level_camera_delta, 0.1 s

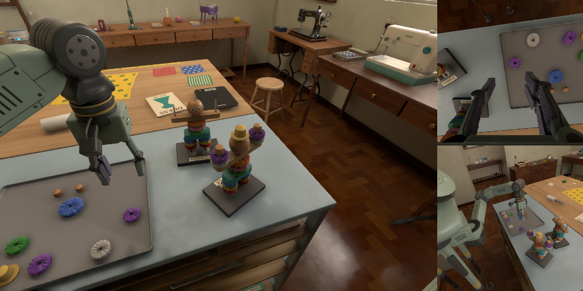R -205 326 306, 0 100 1, -98 0 -19, 58. Base. Camera 1338, 0 64 77, 100 0 0

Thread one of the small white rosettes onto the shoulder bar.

R472537451499492499500 B500500500
